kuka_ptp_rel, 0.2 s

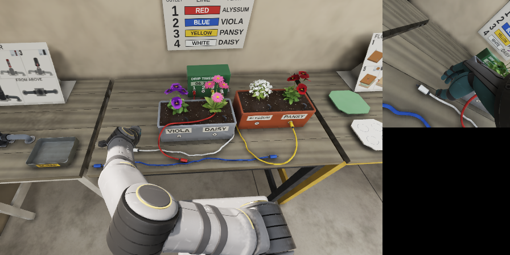R joints -95 54 -55 97 18 25 60, 426 366 922, 4 12 -99, 99 -17 1, 24, tips 13 21 105, 20 58 105, 5 58 105. Torso joints 595. Base. Head -3 53. Camera 13 156 1558, 60 -3 -80, -5 -100 0

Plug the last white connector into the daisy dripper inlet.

PTP_REL {A1 1.92, A2 3.75, A3 2.65, A4 -2.58, A5 1.09, A6 -2.00, A7 0.66}
GRIP(24.4)
